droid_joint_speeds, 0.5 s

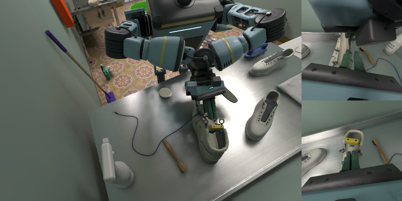R joints 137 19 -105 94 66 -67 -109, 640 -45 1069, 69 6 -72, 17 -98 8, 2. L joints 131 6 -116 107 21 -77 -65, 587 -54 1032, 94 -18 -28, -19 -98 0, 14. Torso joints 415. Base. Camera 886 -278 1560, -60 4 -80, 17 98 -8

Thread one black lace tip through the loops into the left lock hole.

[-0.05, 0.13, 0.14, 0.01, 0.16, -0.07, 0.38, 1.00, 0.04, -0.01, 0.05, -0.12, 0.09, 0.11, -0.10, 0.87, 0.000, 0.000, 0.000, 0.000]
